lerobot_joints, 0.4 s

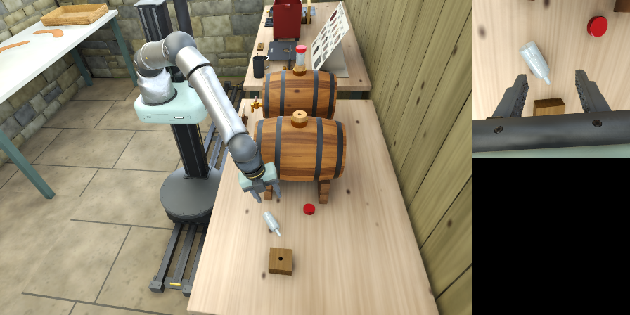R joints -47 61 -6 64 26 48 17, 509 530 139, -5 30 -95, -19 93 30, 56. Torso joints 539. Base. Camera 1079 591 868, -70 -18 -69, -16 98 -10
{"j1.pos": -47.0, "j2.pos": 60.6, "j3.pos": -5.7, "j4.pos": 63.8, "j5.pos": 26.0, "j6.pos": 48.3, "j7.pos": 17.0, "grip.pos": 51, "t1.pos": 539.1, "forward.pos": 0.0, "left.pos": 0.0, "turn_left.pos": 0.0}

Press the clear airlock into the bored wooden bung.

{"j1.pos": -47.1, "j2.pos": 66.3, "j3.pos": -5.3, "j4.pos": 60.0, "j5.pos": 20.3, "j6.pos": 44.3, "j7.pos": 5.7, "grip.pos": 51, "t1.pos": 539.1, "forward.pos": 0.0, "left.pos": 0.0, "turn_left.pos": 0.0}
